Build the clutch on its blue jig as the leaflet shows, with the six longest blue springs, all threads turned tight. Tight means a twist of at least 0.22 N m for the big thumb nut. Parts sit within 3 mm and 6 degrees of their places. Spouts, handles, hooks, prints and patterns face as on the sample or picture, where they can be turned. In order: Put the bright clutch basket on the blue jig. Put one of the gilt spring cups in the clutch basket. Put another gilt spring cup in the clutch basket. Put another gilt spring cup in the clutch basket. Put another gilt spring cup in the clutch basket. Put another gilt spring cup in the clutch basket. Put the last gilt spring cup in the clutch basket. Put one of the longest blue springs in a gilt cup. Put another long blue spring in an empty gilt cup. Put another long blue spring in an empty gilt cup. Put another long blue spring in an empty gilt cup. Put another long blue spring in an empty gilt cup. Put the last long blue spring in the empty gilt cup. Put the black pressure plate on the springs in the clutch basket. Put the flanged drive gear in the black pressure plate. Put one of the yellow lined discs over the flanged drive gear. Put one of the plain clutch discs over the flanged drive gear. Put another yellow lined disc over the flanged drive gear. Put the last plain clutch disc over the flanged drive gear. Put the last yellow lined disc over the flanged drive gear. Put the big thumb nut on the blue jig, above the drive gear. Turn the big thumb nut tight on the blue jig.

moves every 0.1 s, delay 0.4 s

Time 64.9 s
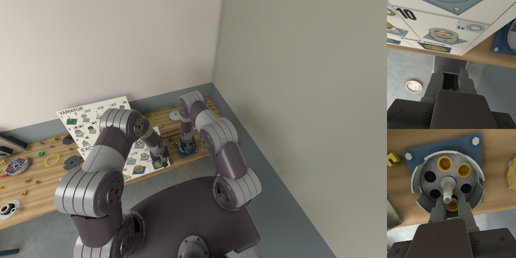C555 R491717357500600500595500532024e500592339 L455698329500600500595500532029e453575304

R500501499
R500502499
R500503500
R500503500
R500504500
R500504499
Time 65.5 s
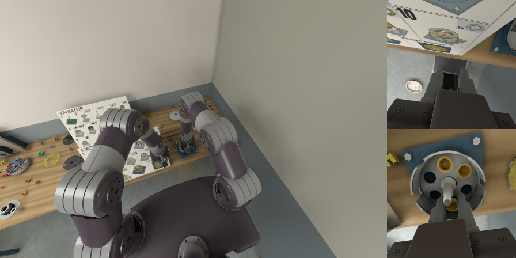C555 R491718357500600501595500532024e500592339 L455698329500600500595500532029e453575304

R500503499
hold
R500499499
hold
